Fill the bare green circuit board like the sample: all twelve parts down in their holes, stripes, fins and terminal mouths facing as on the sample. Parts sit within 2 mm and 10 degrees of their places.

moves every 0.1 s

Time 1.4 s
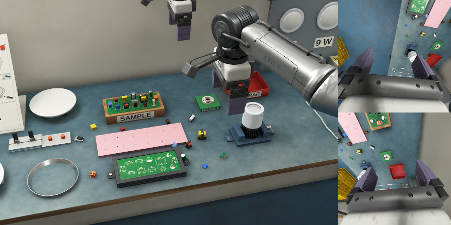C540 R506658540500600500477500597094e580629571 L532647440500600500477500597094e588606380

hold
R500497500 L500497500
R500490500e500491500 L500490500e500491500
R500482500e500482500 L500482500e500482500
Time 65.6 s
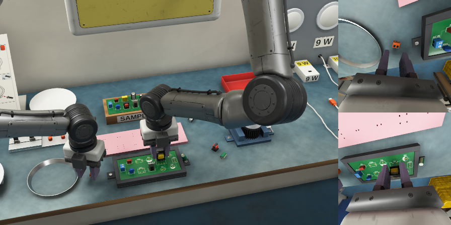C540 R492711459500600500597500523025e552629416 L444713442500600500597500477028e378631410

R501506501
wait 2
R500500500
hold
L500501500
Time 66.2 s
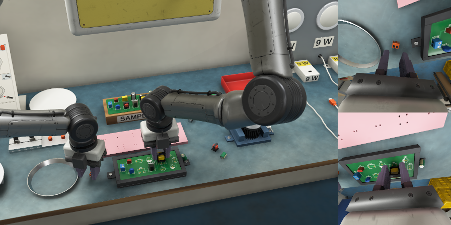C540 R492712459500600500597500523025e552630417 L444713443500600500597500476028e378631410

R500501500500501500500 L500509500499500500500
L500516501
R500502500 L500515501
R500503500 L500511500
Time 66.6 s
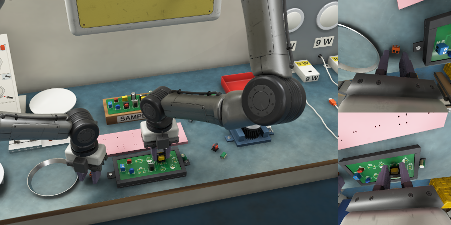C540 R492713459500600500597500523025e551630417 L444718443500600499597500476028e380633411

R500504500 L499508499
R500504500 L500505500
hold
hold
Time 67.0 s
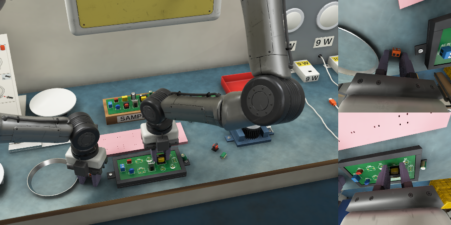C540 R492714459500600500597500523025e551630417 L444721443500600499597500476028e381634412

L500500500
hold
R500500500501500500510 L500500500500500500472
R500500500501500500506
R500500500500500500500
hold
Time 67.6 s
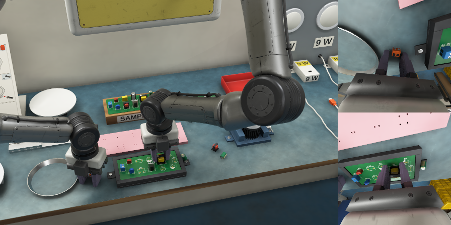C540 R492714459500600501597500523025e551630417 L444721443500600499597500476028e381634412

hold
hold
hold
hold
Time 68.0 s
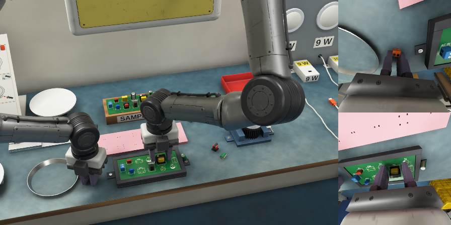C540 R492714459500600501597500523034e551630417 L444721443500600499597500476015e381634412

hold
hold
R500498500
R500486500
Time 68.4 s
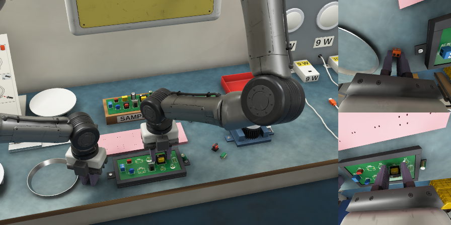C540 R492713460500600501597500523031e551630417 L444721443500600499597500476015e381634412

R500476499499496500500 L500498500
R500482499497478502500 L500489500
R499493500494461505491 L501480501501500500500
R500494501491466507500 L507476504506502497500
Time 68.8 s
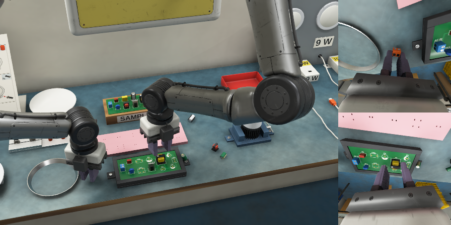C540 R492707459496600494583506556031e558632421 L445715443501600501597500476015e379632411

R500488501488480508500 L516476508511503495500
R501482504486488509500 L529475512515505493500
R503479511486490510500 L541475518517505492500e515505495
R506478518487490510500 L548478522518505493500e522511497
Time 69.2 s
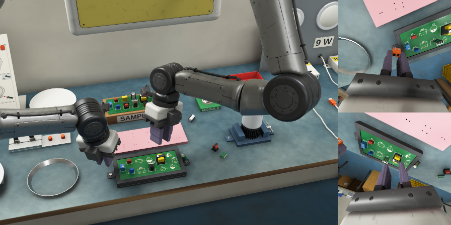C540 R492698462486595473568529567022e565636429 L458704449512597523595496469015e382632407

R506478522487490510500 L551481524518505493500
R506480523487490511500 L552484524518505493500
R506482525487490512500 L551486525518505493500
R506486525488491513500 L551490526518505494500e533516507
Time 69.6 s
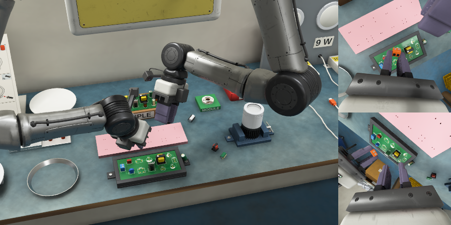C540 R495691471478587455554549569022e569641442 L478698458522588543592496462015e395638407

R504491522488491513500 L547494527518505494500
R501499513488492513500 L538500524517504495500
R498505504490493512500 L526505519514504495500
R498505499494496507500 L513505510508502497500
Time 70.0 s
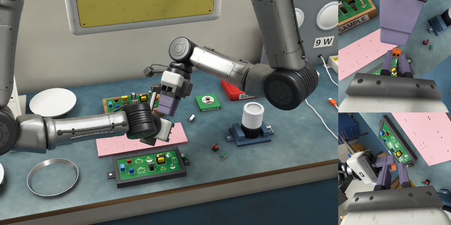C540 R496690477469572438533570564022e570645451 L495698470532571562589500455015e407643411

L503502504503501499500
hold
R500501499500500500500
hold
